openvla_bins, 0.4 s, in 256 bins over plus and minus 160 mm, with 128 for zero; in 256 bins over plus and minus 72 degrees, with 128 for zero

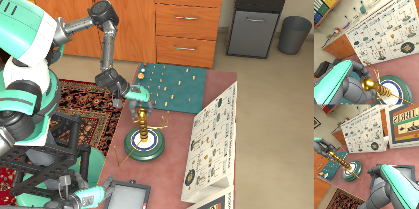R -214 250 1054, -14 -33 94, 97 16 19, 96, tips 15 -12 123, 21 106 124, 4 106 125, -13 107 122, -28 104 102. L -58 31 1183, 4 67 74, -97 19 -12, 28, tips 19 -24 124, 24 -66 126, 6 -68 125, -9 -41 57, -21 -40 52. Base. Camera 1869, -2 -67 -74

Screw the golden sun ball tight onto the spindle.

128 128 128 128 128 128 255 128 128 128 128 128 128 128 128 128 128 128 128 128 128 128 127 128 128 127 108 106 89 130 135 129 129 123 129 128 123 129 128 128 128 128 128 129 128 128 128
